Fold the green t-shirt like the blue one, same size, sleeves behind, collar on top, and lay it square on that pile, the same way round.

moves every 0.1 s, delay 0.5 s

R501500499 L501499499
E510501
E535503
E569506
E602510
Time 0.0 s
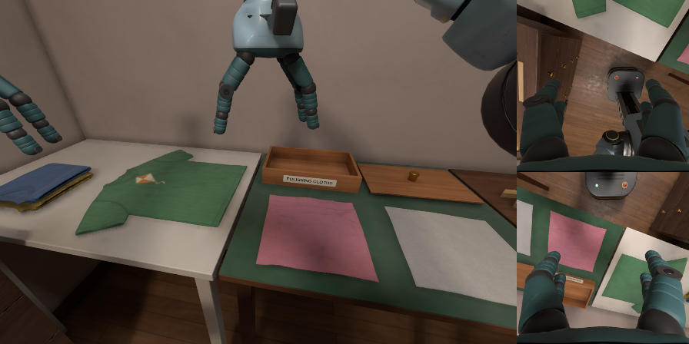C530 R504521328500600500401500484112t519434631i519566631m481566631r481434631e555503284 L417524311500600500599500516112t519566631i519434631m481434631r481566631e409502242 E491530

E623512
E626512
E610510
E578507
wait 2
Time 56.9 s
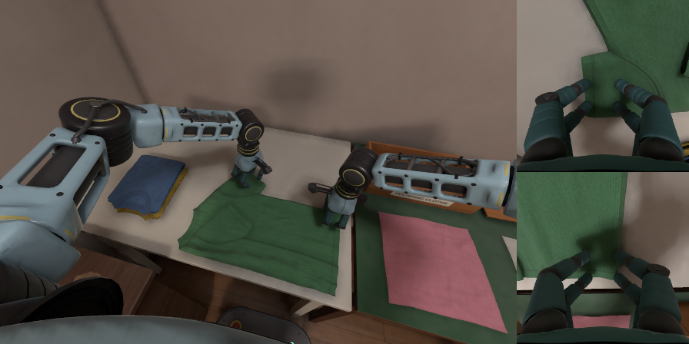C552 R557642323501600500527500596031t519476631i519524631m481524631r481476631e604552275 L495643358500600500425500434031t518524631i519476631m481476631r481524631e435559319 E514552

hold
R500500499 L500500499
R500501500499501500500 L500501499499499499500
R500502500 L500502499
R499503499 L499503499
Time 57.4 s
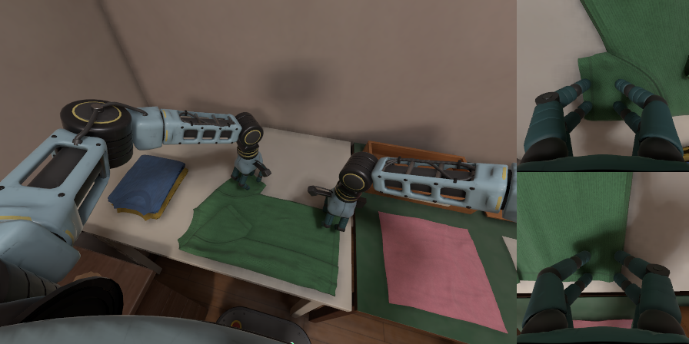C552 R557644323500600501526499596031t519476631i519524631m481524631r481476631e605553275 L495645358500600501424500434031t518524631i519476631m481476631r481524631e435560319 E514552

R499503498t500503499i500494499m500495499r500506499 Lt500496499i500504499m500504499r500495499
R499504498t500510498i500485496m500485496r500515496 Lt500491497i500511497m500511497r500488496
R499503497t500517494i500473489m500474490r500526489 L498502498t500484494i500522492m500522492r500477491
Rt500524489i500466481m500466481r500535481 L498502497t500478490i500532484m500532484r500468484
R500501497t500520491i500473485m500473485r500527485 L497501497t500480491i500529484m500530484r500471484
R499500496t500511496i500485493m500482491r500518491 L497500497t500488496i500517492m500520491r500481491
R499501495t500512496m500481491r500519491 L497500497m500520490
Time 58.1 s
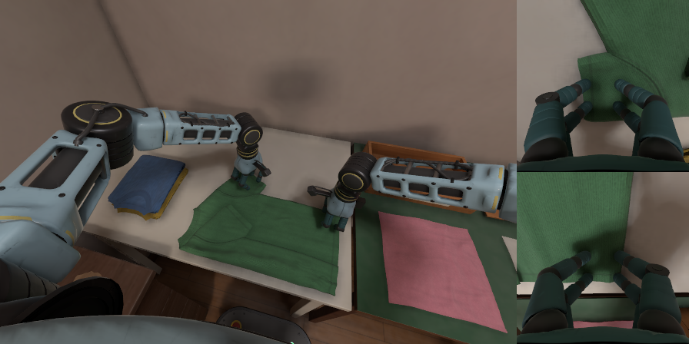C552 R557645323500600500527500596023t519480630i519519630m481519630r481481630e604553276 L495645358501600500425500434024t518520630i519480630m481479630r481520630e435561319 E514552

Rr500518491 L497501497m500519491
R499502495t500517491i500477485m500473484r500526484 L497502497t500483492i500525485m500527484r500474484
R499502494t500519490i500474483m500471481r500528482 L496502496t500481490i500526483m500529482r500472482
R498502494r500529481 L495502495i500527482m500529481r500472481
R499502494m500471481
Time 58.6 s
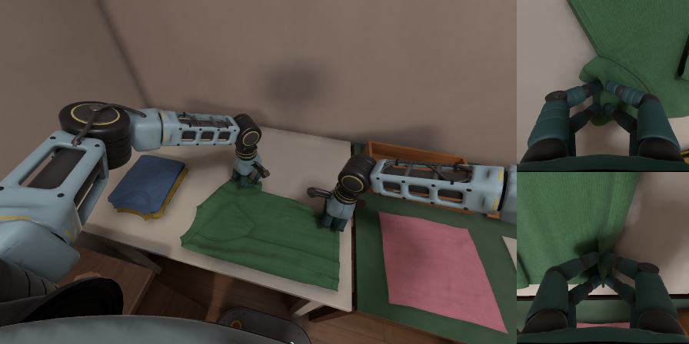C552 R556646322500600500527500596000t519489628i519506626m481509627r481492627e605554275 L494646357501600500425500434000t518509627i519493626m481491627r481507627e434561319 E514552

R499502495i500473483 L496502496
hold
Rt500520490 L498503498
Rm500470480 Lr500471481
Rt500520489i500473482
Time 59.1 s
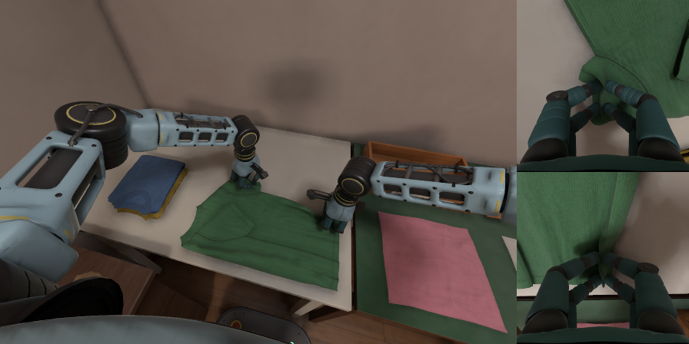C552 R556646320500600500527500596000t519490628i519506626m481509628r481492627e605553275 L493646356501600500425501434000t518509628i519493627m481491628r481507627e433561319 E514552

Rt500520489r500530480 L499502499
hold
Lm500530480
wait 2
R500502499500500499500 L499500499500499500500
R500500498501500499500 L499498498
R500499498 L499495497501497500500t500481489
R500498498502500499500 L500492497501497499500
R500497498 L500490496502496498500
R500495498502500499500 L500488495502495498500
R500495498502500499500 L500488494502494498500
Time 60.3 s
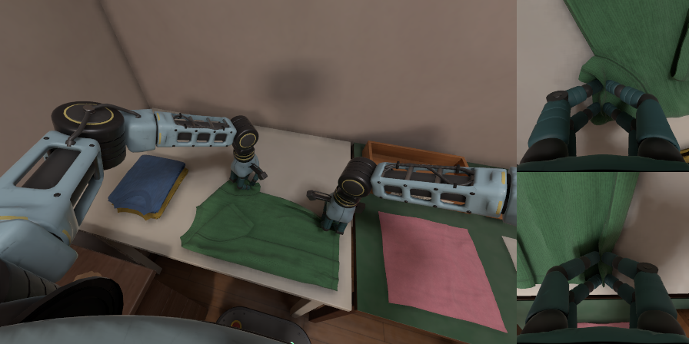C552 R556646320500600500527500596000t519490628i519506627m481509628r481492628e605553275 L492646356501600500425500434000t518509628i519493627m481491628r481507628e432560319 E514552

R499494498503500499500 L499487493502493498500
R499494498503500499500 L499487492502493498500
R499494498504500499500 L499487491502492498500
R500494497504500499500 L499486490502491498500
R500494497505500499500 L498485488502490498500
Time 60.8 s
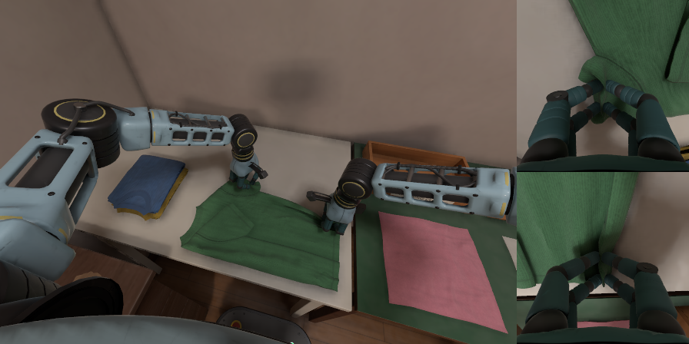C552 R556645319501600502527498596000t519490628i519506627m481509628r481493628e606552274 L492642355502600502429503430000t518509628i519493627m481491628r481507628e429558318 E514552

R499493496505500498500 L497483486502489498500
R499493495506500498500m500469479 L497483483503488498500
R498493494506500498500 L496484481503486498500
R498493493507500498500 L496486479503485498500
R498494493507500498500 L495489478503485499500e488492496
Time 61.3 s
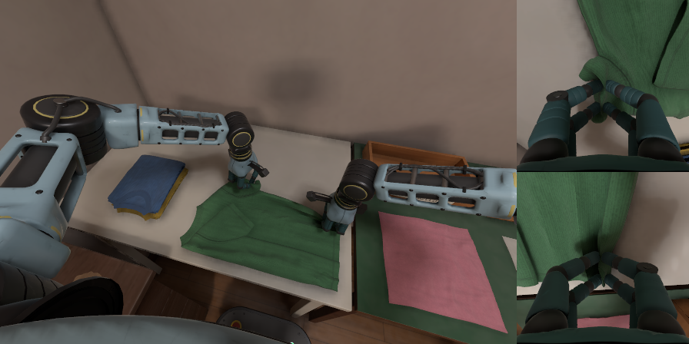C552 R556642319502600507527493596000t519490628i519506627m481509628r481493628e607551273 L492637352505600506437507423000t518509628i519493627m481491628r481507628e424556317 E514552

R498495492507500498500 L495492478503485499500i500528482
R498496492507500498500 L495494477504484499500
R498496491507500498500 L495496476504483498500
R498496490506500498500t500521489 L494497475504483498500
R497497490506500498500e501497499 L494498475504483499500
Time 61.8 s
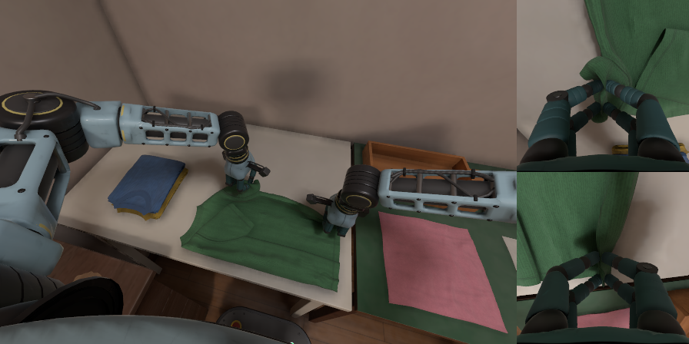C552 R555640317505599515527484595000t519490628i519506627m481509628r481493628e609549271 L491631345506599511453512413000t518509628i519493627m481491628r481507628e418553314 E514552

R497498490506500498500e500497500 L494499476503483500500t501480489
R497499490506500498500i500472481 L494500477502484500500
R498500490506500498500 L494502478501484500500
R498500490506500499500 L495505478500485500500
R497501490505500499500 L495507479500485500500i500528481
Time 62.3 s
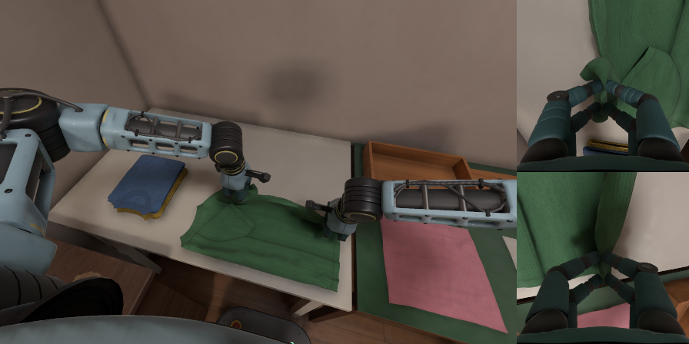C552 R554638314508597525526474593000t519490628i519506627m481509628r481493628e610548270 L489629336505598518474518405000t518509628i519493627m481491628r481507628e414552312 E514552

R497501491505500499500 L495509480500486500500
R497502491504500499500 L495510482500487500500r500471480e502505501
R498502491504500499500 L496510483500488500500e504503502
R498503491 L496510485500489500500e505503502
R498503491502500499500 L497509486500490500500e502506501
